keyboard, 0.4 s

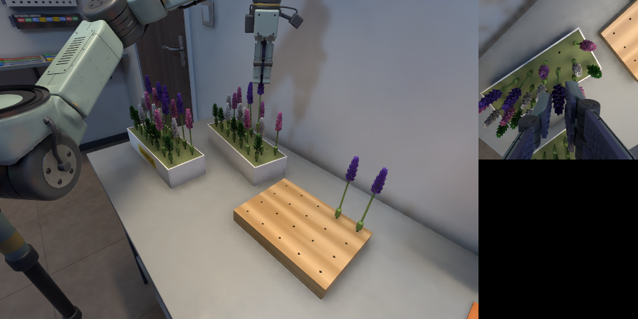R 63 173 644, 1 100 1, -3 1 -100, 14. Base. Camera 461, 1 56 83, 100 -2 0

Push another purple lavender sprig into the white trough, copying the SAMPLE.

> a6 x3
